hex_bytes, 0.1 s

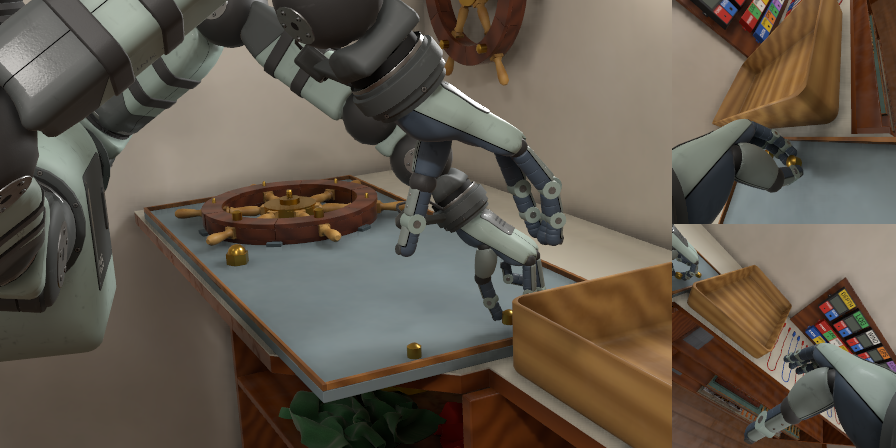R 85 198 658, 0 100 1, 98 0 20, 81, tips 13 -10 103, 18 89 104, 3 90 105, -11 90 102. L 170 401 1022, 0 100 1, -95 0 30, 10, tips 13 -27 104, 20 -50 105, 5 -49 106, -8 -34 53. Base. Camera 438, -2 27 96, 100 7 0

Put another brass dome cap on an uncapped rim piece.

80080080080080080000080080080080080080080080080080080080071E8957BE800800800FFF8008008008008008008008008008007FF7F2800800800
